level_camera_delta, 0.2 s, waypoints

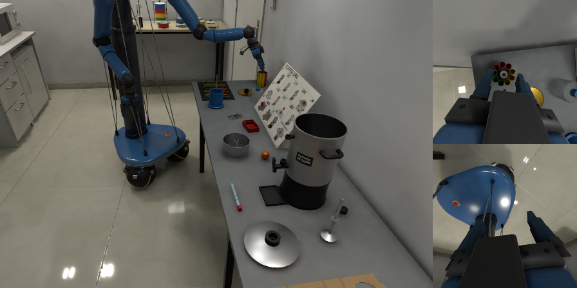R -511 884 1644, -11 99 11, -65 2 -76, 94. L 317 622 1845, 46 88 -7, -14 0 -99, 52. Base. Camera 1520, 2 56 83, 100 -3 0

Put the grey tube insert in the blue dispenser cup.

R500500500 L513524499500501500500 B500500500
